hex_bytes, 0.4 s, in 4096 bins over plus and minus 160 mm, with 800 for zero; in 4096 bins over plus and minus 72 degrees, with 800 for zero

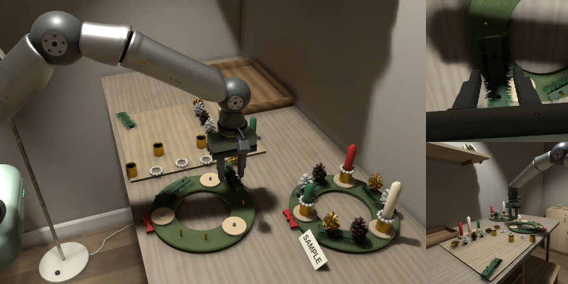R 37 609 729, -1 100 0, -95 -1 -32, 41. Camera 1572, -1 57 82, 100 1 0

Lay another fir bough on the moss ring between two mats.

94E7968D8800800800ABD
